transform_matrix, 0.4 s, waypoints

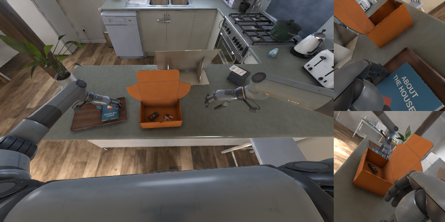R 465 -282 136, 8 24 -97, 34 91 25, 35, tips 17 21 123, 26 73 125, 6 73 125, -15 73 121. L 558 353 21, 3 1 -100, -17 99 1, 96, tips 19 11 122, 29 -107 122, 6 -107 121, -19 -119 116. Base. Head -4 57. Camera 120 -4 650, 54 -4 -84, -7 -100 0
right matrix: -0.939 0.335 0.081 0.465 0.345 0.908 0.239 -0.282 0.006 0.252 -0.968 0.136; gripper: 0.035; thumb: 0.017 0.021 0.123; index: 0.026 0.073 0.125; middle: 0.006 0.073 0.125; ring: -0.015 0.073 0.121
left matrix: -0.985 -0.172 0.031 0.558 -0.172 0.985 0.010 0.353 -0.032 0.005 -0.999 0.021; gripper: 0.096; thumb: 0.019 0.011 0.122; index: 0.029 -0.107 0.122; middle: 0.006 -0.107 0.121; ring: -0.019 -0.119 0.116
base: 0.000 0.000 0.000
head: -0.065 1.000

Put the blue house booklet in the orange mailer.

right matrix: -0.941 0.329 0.084 0.464 0.339 0.911 0.234 -0.283 0.001 0.249 -0.968 0.136; gripper: 0.036; thumb: 0.017 0.020 0.124; middle: 0.006 0.073 0.124; ring: -0.015 0.073 0.120
left matrix: -0.985 -0.172 0.031 0.558 -0.172 0.985 0.010 0.352 -0.032 0.005 -0.999 0.040; gripper: 0.086; thumb: 0.019 0.007 0.123; index: 0.029 -0.104 0.123; middle: 0.006 -0.106 0.121
base: 0.000 0.000 0.001
